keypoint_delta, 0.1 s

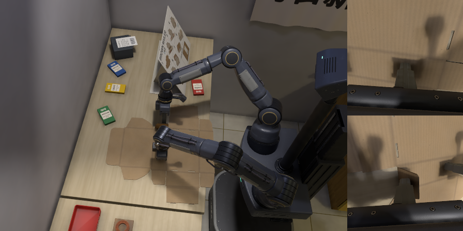R 34 1430 979, -1 93 -37, -2 -37 -93, 0. L 28 1470 815, 0 99 14, -3 14 -99, 0. Base. Camera 1485, 5 81 58, 100 -6 0

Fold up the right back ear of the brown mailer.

R498519469501502503501498494 L500502501501501500501501500 B500500500
